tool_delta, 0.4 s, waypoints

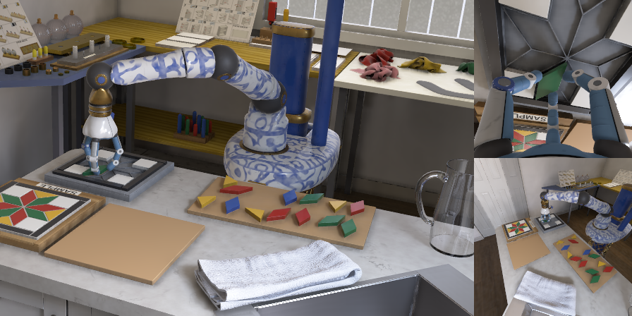R -319 749 1799, 0 100 0, 80 0 -60, 39, tips 0 -29 147, 23 13 147, -24 14 147. Base. Camera 789, 3 36 93, 100 -7 0

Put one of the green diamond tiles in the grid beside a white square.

R500500500500500501505t500497500i503501500m497502500 B500500500
